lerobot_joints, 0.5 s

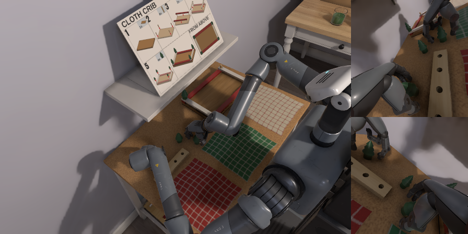R joints 96 35 -103 117 49 -70 113, 497 76 27, -2 0 -100, 100 5 -2, 56, tips 17 10 123, 27 83 125, 6 83 125, -13 40 66. L joints 17 59 -12 110 74 -70 -16, 561 290 28, -2 0 -100, -71 70 2, 58, tips 17 -10 123, 27 -84 125, 6 -84 125, -13 -40 67. Torso joints 555. Base. Camera 15 584 1058, 49 -41 -77, -72 -69 -9
{"right_j1.pos": 95.6, "right_j2.pos": 35.4, "right_j3.pos": -102.7, "right_j4.pos": 117.5, "right_j5.pos": 48.6, "right_j6.pos": -70.4, "right_j7.pos": 113.1, "right_grip.pos": 58, "right_thumb_x.pos": 16.9, "right_thumb_y.pos": 10.3, "right_thumb_z.pos": 123.3, "right_index_x.pos": 26.8, "right_index_y.pos": 82.6, "right_index_z.pos": 124.7, "right_middle_x.pos": 5.6, "right_middle_y.pos": 83.1, "right_middle_z.pos": 124.8, "right_ring_x.pos": -13.1, "right_ring_y.pos": 40.2, "right_ring_z.pos": 66.4, "left_j1.pos": 16.5, "left_j2.pos": 59.1, "left_j3.pos": -12.2, "left_j4.pos": 110.1, "left_j5.pos": 74.1, "left_j6.pos": -69.8, "left_j7.pos": -15.6, "left_grip.pos": 60, "left_thumb_x.pos": 16.7, "left_thumb_y.pos": -9.6, "left_thumb_z.pos": 123.4, "left_index_x.pos": 26.9, "left_index_y.pos": -83.5, "left_index_z.pos": 124.8, "left_middle_x.pos": 5.6, "left_middle_y.pos": -84.1, "left_middle_z.pos": 124.6, "left_ring_x.pos": -13.1, "left_ring_y.pos": -40.2, "left_ring_z.pos": 66.5, "t1.pos": 554.6, "forward.pos": 0.0, "left.pos": 0.0, "turn_left.pos": 0.0}

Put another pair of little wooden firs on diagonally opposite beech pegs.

{"right_j1.pos": 94.9, "right_j2.pos": 35.2, "right_j3.pos": -103.3, "right_j4.pos": 117.3, "right_j5.pos": 47.6, "right_j6.pos": -70.3, "right_j7.pos": 113.6, "right_grip.pos": 59, "right_thumb_x.pos": 17.0, "right_thumb_y.pos": 10.0, "right_thumb_z.pos": 123.2, "right_index_x.pos": 27.1, "right_index_y.pos": 82.8, "right_index_z.pos": 124.7, "right_middle_x.pos": 5.6, "right_middle_y.pos": 82.9, "right_middle_z.pos": 124.8, "right_ring_x.pos": -13.3, "right_ring_y.pos": 40.2, "right_ring_z.pos": 65.8, "left_j1.pos": 16.1, "left_j2.pos": 58.5, "left_j3.pos": -13.1, "left_j4.pos": 109.9, "left_j5.pos": 73.2, "left_j6.pos": -68.9, "left_j7.pos": -15.8, "left_grip.pos": 60, "left_thumb_x.pos": 16.5, "left_thumb_y.pos": -9.0, "left_thumb_z.pos": 124.2, "left_index_x.pos": 27.3, "left_index_y.pos": -83.6, "left_index_z.pos": 124.8, "left_middle_x.pos": 5.6, "left_middle_y.pos": -84.3, "left_middle_z.pos": 124.7, "left_ring_x.pos": -13.2, "left_ring_y.pos": -40.2, "left_ring_z.pos": 66.6, "t1.pos": 554.7, "forward.pos": 0.2, "left.pos": 0.0, "turn_left.pos": 0.0}
